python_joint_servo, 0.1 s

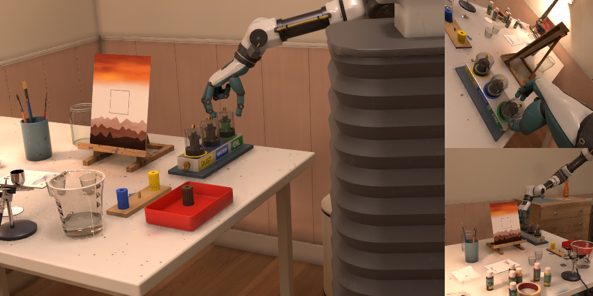R joints -11 51 87 54 -40 -5, 389 -524 840, -1 0 -100, 100 1 -1, 49, tips 15 15 125, 24 78 126, 6 79 126, -10 40 65, -21 39 59. Torso joints 446. Base. Camera 205 1306 1338, 10 -95 -31, -99 -9 -6
arm.servo_j([-0.191, 0.885, 1.513, 0.938, -0.705, -0.083])
arm.gripper.move(0.049)
arm.move_thumb(0.015, 0.015, 0.125)
arm.move_index(0.024, 0.078, 0.126)
arm.move_middle(0.006, 0.079, 0.126)
arm.move_ring(-0.010, 0.040, 0.065)
arm.move_little(-0.021, 0.039, 0.059)
torso.move(0.446)
base.move(0.000, 0.000, 0.000)

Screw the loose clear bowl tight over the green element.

arm.servo_j([-0.107, 0.924, 1.410, 1.285, -0.799, -0.591])
arm.move_thumb(0.015, 0.014, 0.125)
arm.move_index(0.024, 0.079, 0.126)
arm.move_middle(0.006, 0.078, 0.126)
arm.move_ring(-0.010, 0.040, 0.066)
